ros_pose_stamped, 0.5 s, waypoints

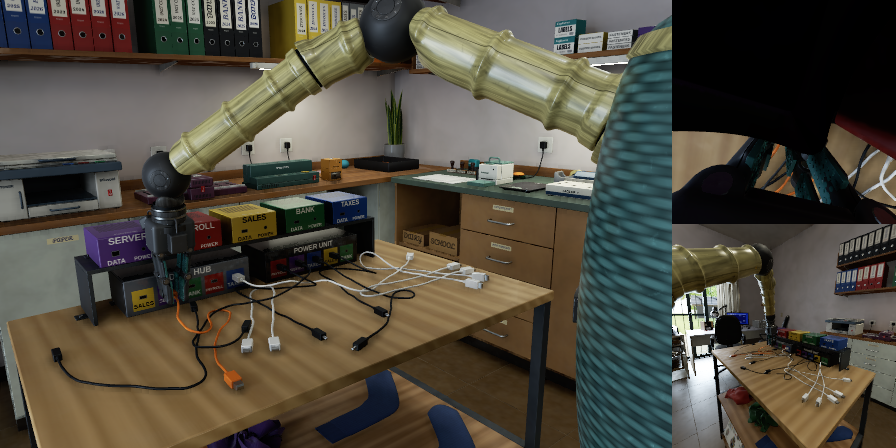R 932 -54 51, 10 -4 -99, -35 -94 0, 17. Base. Camera 132 565 398, 54 -81 -23, -84 -55 -2
pose: {position: {x: 0.9321, y: -0.0542, z: 0.0513}, orientation: {x: 0.983, y: -0.176, z: 0.054, w: 0.010}}
gripper: {position: 0.0168}
base: {forward: 0.0000, left: 0.0000, turn_left: 0.000}

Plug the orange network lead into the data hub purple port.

pose: {position: {x: 0.9390, y: -0.0570, z: 0.0508}, orientation: {x: 0.983, y: -0.174, z: 0.060, w: 0.011}}
gripper: {position: 0.0000}
base: {forward: 0.0002, left: 0.0000, turn_left: 0.000}
